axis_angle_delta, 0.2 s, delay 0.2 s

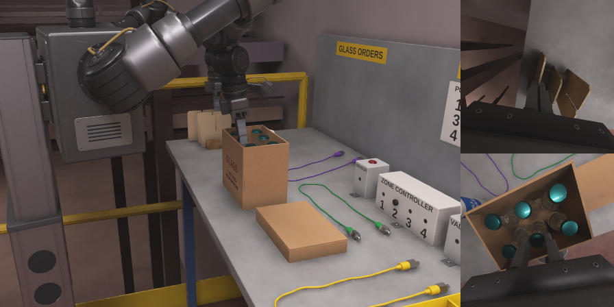R 415 -113 169, 14 -5 -99, -33 -94 0, 30. L 571 388 123, 1 3 -100, -17 -99 -3, 2. Base. Camera -98 -1064 504, 42 84 -33, 89 -45 0

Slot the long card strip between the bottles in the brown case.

right position: 0.0 0.0 -0.1; gripper: 4.5
left position: 0.0 0.0 -0.1; rotation: -0.42 -0.89 -0.19 0.1; gripper: 0.0
base: 0.0 0.0 0.0
